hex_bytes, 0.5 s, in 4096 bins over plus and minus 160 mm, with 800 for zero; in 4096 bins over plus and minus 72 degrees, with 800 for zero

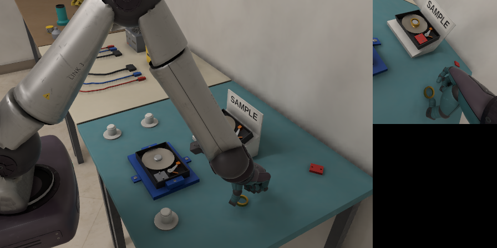R 141 640 588, 0 100 -1, 62 0 78, 28, tips 16 17 106, 16 77 108, 6 43 74, -10 40 66, -21 39 59. Base. Camera 668, 0 58 82, 100 1 0

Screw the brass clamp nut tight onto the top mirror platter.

806808914800800800B5A800800800800800800800800800800800800800800800800800800
